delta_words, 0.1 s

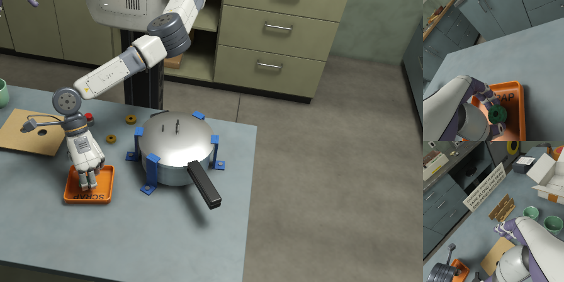R -450 622 1005, 50 58 -65, -87 33 -37, 96, tips 15 -12 123, 21 106 124, 4 106 125, -13 107 122, -28 104 102. L -253 949 735, 0 100 0, -53 0 85, 26, tips 16 -26 124, 23 -67 125, 6 -66 125, -10 -43 56, -22 -42 51. Camera 1777, 7 72 69, 100 -9 0

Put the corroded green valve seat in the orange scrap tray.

R right 0 L left 1 down 9 tipaway 0 close 15t501482495i499507498m500511496r500500500l501501501
